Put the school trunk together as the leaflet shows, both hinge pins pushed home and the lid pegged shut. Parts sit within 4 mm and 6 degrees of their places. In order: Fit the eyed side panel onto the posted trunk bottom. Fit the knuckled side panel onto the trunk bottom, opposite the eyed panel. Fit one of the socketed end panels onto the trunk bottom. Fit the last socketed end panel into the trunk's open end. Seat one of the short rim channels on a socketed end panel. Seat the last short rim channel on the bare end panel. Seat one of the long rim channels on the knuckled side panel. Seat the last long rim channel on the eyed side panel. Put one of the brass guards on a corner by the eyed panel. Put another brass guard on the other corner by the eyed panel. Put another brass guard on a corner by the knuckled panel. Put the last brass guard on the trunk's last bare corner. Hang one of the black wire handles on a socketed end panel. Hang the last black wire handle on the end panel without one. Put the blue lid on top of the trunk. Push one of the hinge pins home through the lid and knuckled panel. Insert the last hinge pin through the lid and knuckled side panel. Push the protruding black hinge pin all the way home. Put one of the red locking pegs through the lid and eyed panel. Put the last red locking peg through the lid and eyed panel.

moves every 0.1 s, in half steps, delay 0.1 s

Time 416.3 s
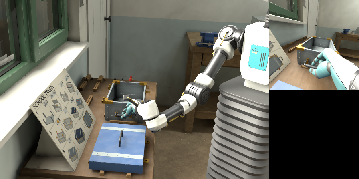C522 R494671578445578532511469595004t514532625i516556626m507544566r491538559l479538554e580642586

R503496499t501491499i499512500m500501503l500500503
Rt501496499i499509500m500500504r500501505
R502496497i499503500m500501504r500501503
R502496497t500502500m500500502l500500501
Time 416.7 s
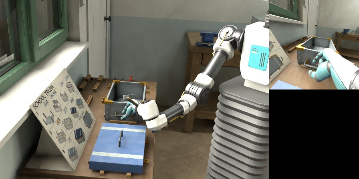C522 R494671578445578532511469595017t515524624i515568625m507544569r491538562l479538557e580642586

R502496497m500500502r500501501l500501501
Rm500500502
Rr499501501l500501501
Rm499500502r499501501l500500501
Rr500501501l500500501
Rr500501501l500500501
